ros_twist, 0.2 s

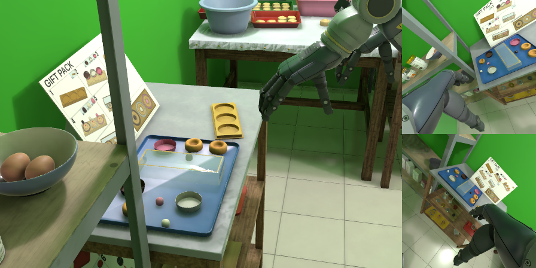R 356 -238 243, 0 0 -100, 100 0 0, 96, tips 15 -12 123, 21 106 124, 4 106 125, -13 107 122, -28 104 102. L 562 31 303, 0 0 -100, -100 0 0, 96, tips 15 12 123, 21 -106 124, 4 -106 125, -13 -107 122, -28 -104 102. Base. Camera 698 851 726, 5 -86 -50, -100 -4 -4

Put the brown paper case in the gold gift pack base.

right_twist: {linear: {x: 0.001, y: 0.000, z: 0.002}, angular: {x: 0.00, y: 0.00, z: 0.00}}
right_gripper: {position: 0.096}
right_thumb: {thumb_x: 0.000, thumb_y: 0.000, thumb_z: 0.000}
right_index: {index_x: 0.000, index_y: 0.000, index_z: 0.000}
right_middle: {middle_x: 0.000, middle_y: 0.000, middle_z: 0.000}
right_ring: {ring_x: 0.000, ring_y: 0.000, ring_z: 0.000}
right_little: {little_x: 0.000, little_y: 0.000, little_z: 0.000}
left_twist: {linear: {x: 0.001, y: -0.001, z: 0.002}, angular: {x: 0.00, y: 0.00, z: 0.00}}
left_gripper: {position: 0.096}
left_thumb: {thumb_x: 0.000, thumb_y: 0.000, thumb_z: 0.000}
left_index: {index_x: 0.000, index_y: 0.000, index_z: 0.000}
left_middle: {middle_x: 0.000, middle_y: 0.000, middle_z: 0.000}
left_ring: {ring_x: 0.000, ring_y: 0.000, ring_z: 0.000}
left_little: {little_x: 0.000, little_y: 0.000, little_z: 0.000}
cmd_vel: {linear: {x: 0.000, y: 0.000}, angular: {z: 0.00}}
